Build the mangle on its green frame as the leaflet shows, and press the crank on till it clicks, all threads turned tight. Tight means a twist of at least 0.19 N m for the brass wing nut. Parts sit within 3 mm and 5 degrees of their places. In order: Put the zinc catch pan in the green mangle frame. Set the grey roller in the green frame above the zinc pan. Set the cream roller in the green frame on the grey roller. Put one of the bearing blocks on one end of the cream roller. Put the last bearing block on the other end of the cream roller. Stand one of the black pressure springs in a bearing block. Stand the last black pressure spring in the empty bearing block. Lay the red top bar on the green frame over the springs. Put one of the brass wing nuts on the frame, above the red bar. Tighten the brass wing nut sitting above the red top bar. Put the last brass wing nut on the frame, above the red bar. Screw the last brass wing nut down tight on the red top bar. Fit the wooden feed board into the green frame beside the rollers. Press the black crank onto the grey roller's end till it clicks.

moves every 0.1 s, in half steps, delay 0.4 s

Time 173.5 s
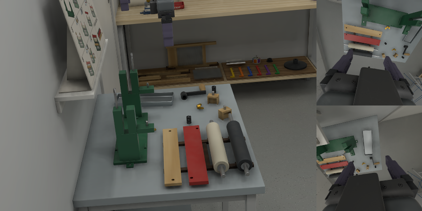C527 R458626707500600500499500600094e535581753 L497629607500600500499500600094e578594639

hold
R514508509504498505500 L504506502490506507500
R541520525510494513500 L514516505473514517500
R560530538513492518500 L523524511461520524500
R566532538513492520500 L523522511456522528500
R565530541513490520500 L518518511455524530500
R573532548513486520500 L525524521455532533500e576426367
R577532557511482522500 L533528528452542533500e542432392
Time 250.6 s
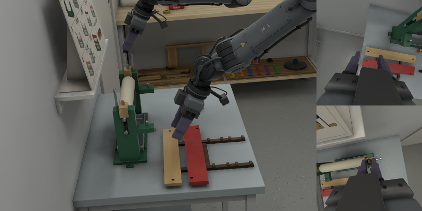C527 R457656669451587500500500600017e561618688 L497680554453588500499500600054e585576518

hold
R500500500
hold
hold
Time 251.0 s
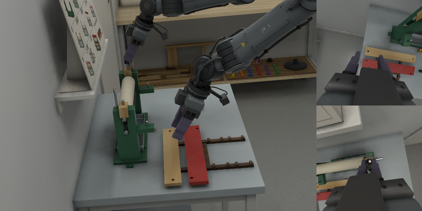C527 R458665668450587500500500600017e566616691 L498680554453588500499500600054e585576518

hold
R500502500
R500506502
R500508502
R500510500
R500510500
R500510500
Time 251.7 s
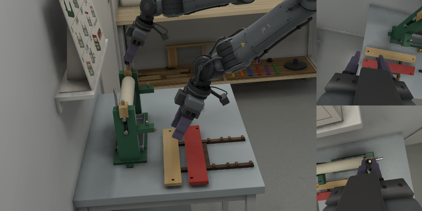C527 R458666668450587500499500600017e566616691 L497680554453588500499500600054e585576518

R500510500
R500508500
R500508500
R500510500
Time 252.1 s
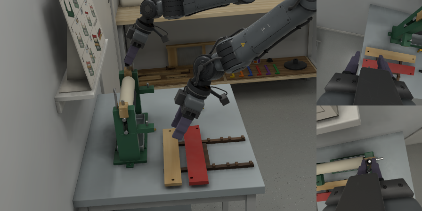C527 R458667669450587500499500600017e567616691 L497680554453588500499500600054e585576518

R500508500
hold
R500500500
hold
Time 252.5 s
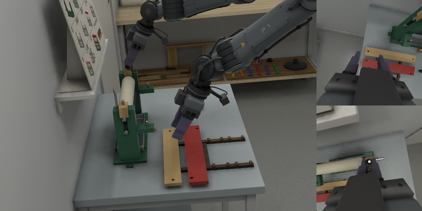C527 R457670669450587500500500600017e567616691 L497680554453588500499500600054e585576518

hold
hold
hold
hold
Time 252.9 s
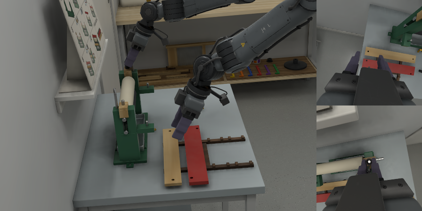C527 R457670669450587500500500600017e568616691 L497680554453588500499500600054e585576518

R500500500500500500515
hold
hold
hold
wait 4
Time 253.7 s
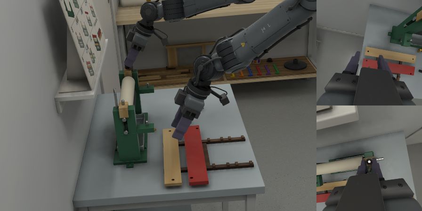C527 R457670669450587500499500600027e568616691 L497680554453588500499500600054e585576518

R512480500 L504510534498518496482
R524462500 L508520572496536492500
R530468504 L512528598494550488500
R532482504 L516532614494558486500
R536494508500500498500 L514532618496560486500
R540506516 L516532620496562488500
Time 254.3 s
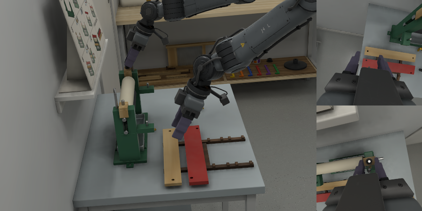C527 R458668668450587500499500600032e568616692 L498681557454589502505500600054e584577518

R540516530500500498500 L516532620500564490500
R540520548 L516532622504564494500
R544526564 L516532620506562496500
R554532578500500498500 L518532620506562496500
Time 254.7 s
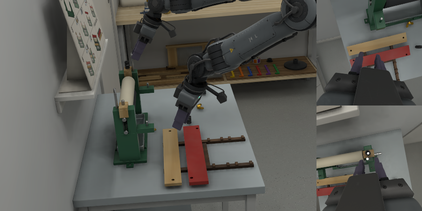C527 R466664670451587500499500600032e574614694 L501688581466593515545502589036e577589522

R558534582 L516530620510562498500
R558534582 L514528620514562502500
R560536580 L514528618516562504500
R560534578 L516528614518560506500
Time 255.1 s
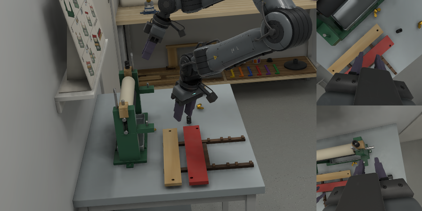C527 R473667677451587500499500600032e585607704 L504694604479594527578499562036e567602531

R548526566500500498500 L512524596516550506500
R536520548 L510518572512536504500
R520512524 L506510538506520500500
hold
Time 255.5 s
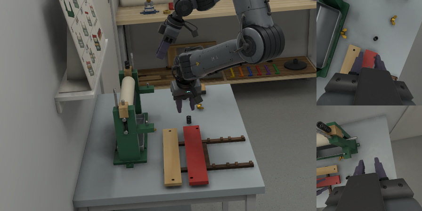C527 R488676698452588500500500600032e596595719 L507702634497591542599497513036e553614544

L500500498500500500500
hold
hold
hold
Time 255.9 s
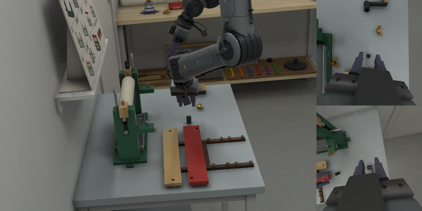C527 R496680709453588500500500600032e599588727 L509706650507587549599501484036e544619554

hold
L500522498
L500546498
L500552498
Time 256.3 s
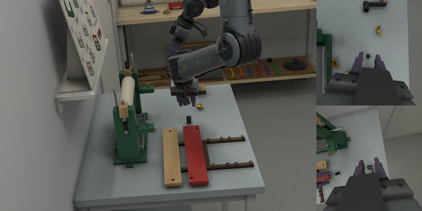C527 R496680709453588500500500600032e599588727 L510706651508587549599500483036e544619555

L500550498
L500548500
L500544500
L498526500
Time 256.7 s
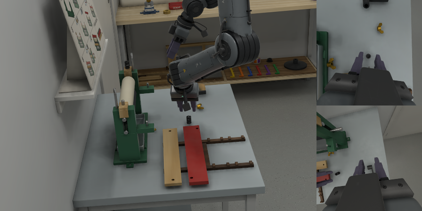C527 R496680709453588500500500600032e599588727 L510713650508587549599500484036e543620556

hold
hold
L502500500500500500464
hold
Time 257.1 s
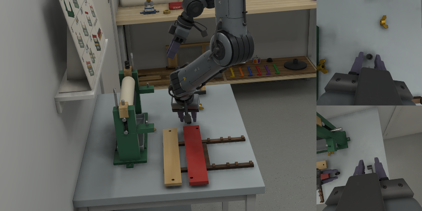C527 R496680709453588500500500600032e599588726 L510723650508587550599500484036e540621561

hold
hold
hold
hold
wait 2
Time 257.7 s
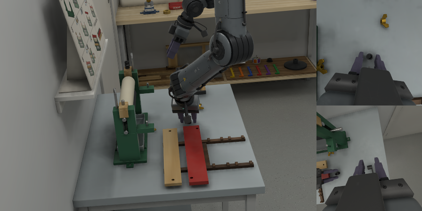C527 R496680709453588500500500600032e599588727 L510723650508587549599501483036e539621561

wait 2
L500472500
L498446498500498500500
L490444488496490498500
L478448478494480498500
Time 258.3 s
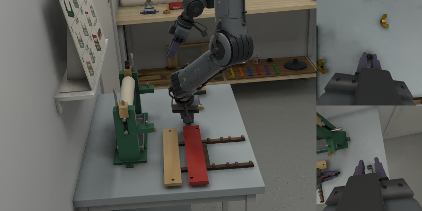C527 R496680709453588500500500600032e599588727 L510723650508587549599500483017e539621561

L464446462492466496500
L450446446488454496500
L442440436484444496500
L436436432484438496500
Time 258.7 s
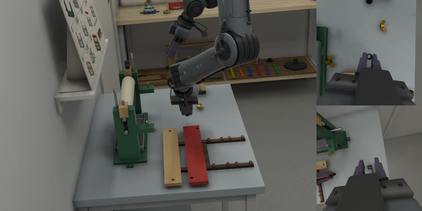C527 R496680709453588500500500600032e599588727 L508712649506587548599499489017e542620557

L434434430486438498500
L434432430490436500500
L434432430494434504500
L434434428496436506500
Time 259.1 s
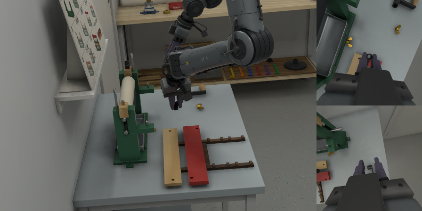C527 R496680709453588500500500600032e599588727 L497699636492592539596497526017e550617549

L434432428498436508500
L434430430500436510500
L434430430504436512500
L436434432506440516500
